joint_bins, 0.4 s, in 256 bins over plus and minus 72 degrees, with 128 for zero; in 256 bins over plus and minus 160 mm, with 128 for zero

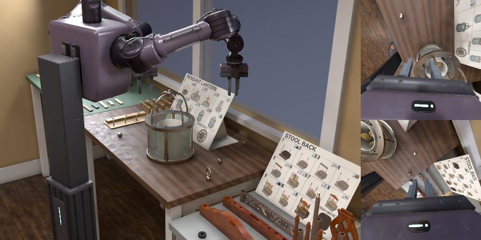R joints 128 52 -132 96 -77 21 86, 500 -333 367, 0 0 -100, 68 -74 0, 18. L joints 113 31 -119 115 -67 10 46, 422 114 291, 1 0 -100, 83 -57 1, 42. Torso joints 929. Base. Camera -988 -1392 990, 68 62 -38, 67 -74 0

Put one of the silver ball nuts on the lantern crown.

128 128 128 128 128 128 128 41 112 144 118 126 136 110 125 98 128 128 128 128
